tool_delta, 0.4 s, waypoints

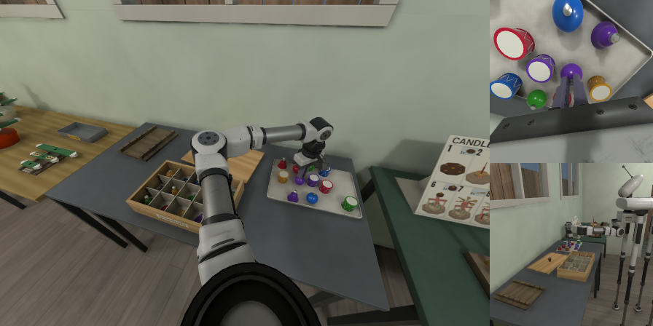R 242 520 462, -1 100 0, -89 -1 -45, 9. Base. Camera 582, 0 70 72, 100 0 0

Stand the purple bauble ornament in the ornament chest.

R500501470501500500498 B500500500
